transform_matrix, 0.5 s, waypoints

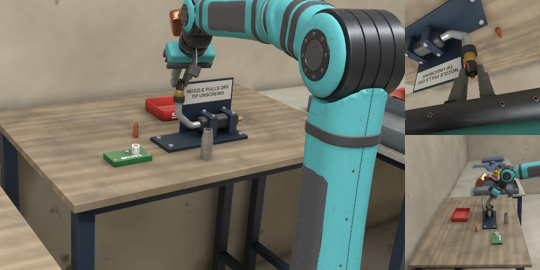R 726 -188 1007, 54 -15 -83, 27 96 0, 19. Camera -413 630 1392, 73 -58 -35, -60 -80 7
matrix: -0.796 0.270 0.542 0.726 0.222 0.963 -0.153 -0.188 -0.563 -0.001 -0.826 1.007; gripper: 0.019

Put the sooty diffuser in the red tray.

matrix: -0.796 0.268 0.543 0.750 0.221 0.964 -0.150 -0.202 -0.563 0.000 -0.826 1.071; gripper: 0.013
